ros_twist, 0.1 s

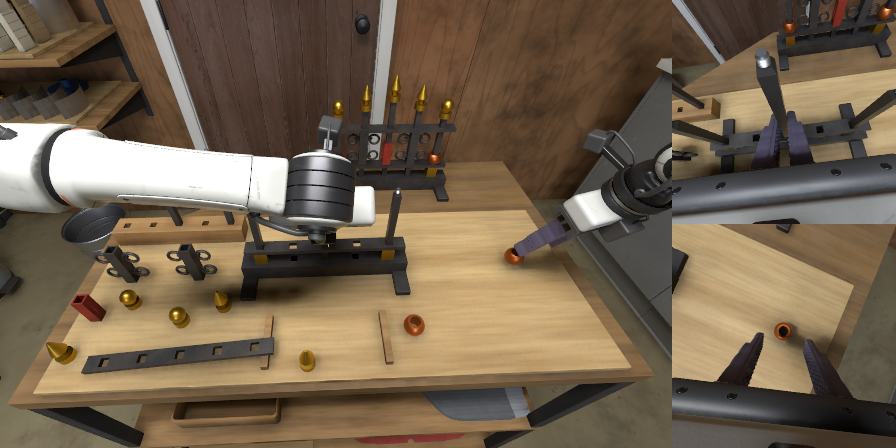R 504 -400 92, 33 9 -94, 25 -97 0, 62. L 531 -3 150, 64 -1 -77, -1 -100 0, 11. Base. Head -3 46. Camera 151 -4 530, 69 -4 -72, -5 -100 0

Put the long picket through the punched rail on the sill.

right_twist: {linear: {x: 0.000, y: 0.000, z: 0.000}, angular: {x: 0.00, y: 0.00, z: 0.00}}
right_gripper: {position: 0.062}
left_twist: {linear: {x: 0.001, y: 0.000, z: -0.026}, angular: {x: 0.00, y: 0.00, z: 0.00}}
left_gripper: {position: 0.000}
cmd_vel: {linear: {x: 0.000, y: 0.000}, angular: {z: 0.00}}
head: {pan: 0.00, tilt: 0.00}
